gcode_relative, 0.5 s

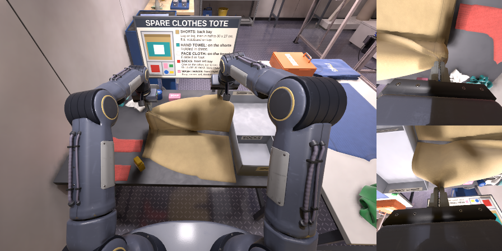R 678 -148 304, 47 0 -88, 0 100 0, 3. L 687 202 197, 17 0 -98, 0 100 0, 4. Base. Head 0 49. Camera 54 0 785, 66 0 -75, 0 -100 0

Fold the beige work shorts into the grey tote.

T1 G91 G1 X-58.8 Y-4.4 Z-26.5 A0.0 B-0.6 C-0.5 S2.8
T2 G91 G1 X-35.3 Y-1.3 Z-16.9 A0.4 B-0.9 C-0.6 S6.0
